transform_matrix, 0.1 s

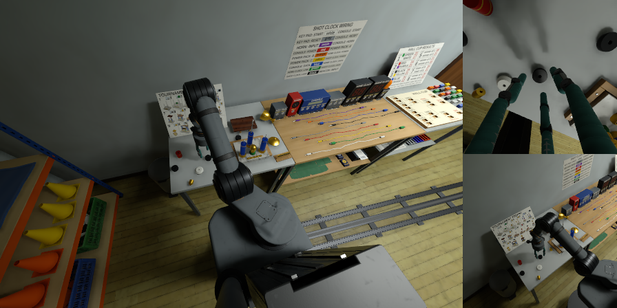R 565 137 818, 1 0 -100, 95 -30 0, 62. Base. Head -17 56. Camera 8 148 1614, 53 -16 -83, -29 -96 0
matrix: 0.297 0.955 0.006 0.565 0.955 -0.297 0.002 0.137 0.004 0.005 -1.000 0.818; gripper: 0.062
base: 0.000 0.000 0.000
head: -0.296 0.981

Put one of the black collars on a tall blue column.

matrix: 0.298 0.955 0.005 0.564 0.955 -0.298 0.003 0.136 0.004 0.004 -1.000 0.808
